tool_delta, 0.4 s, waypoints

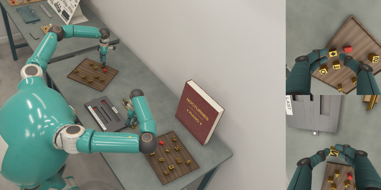R 102 1263 999, 1 100 0, 71 0 70, 15, tips 0 -17 145, 12 12 144, -12 19 147. L -117 1278 1542, -1 100 0, 20 0 -98, 29, tips 0 24 145, 12 -22 147, -12 -22 147. Base. Camera 1336, 9 71 70, 99 -12 0

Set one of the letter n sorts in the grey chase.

R603486499500501482485t500504498i500500500m500491497 L500500502500500500500t500500500i500500500m500500500 B500500500
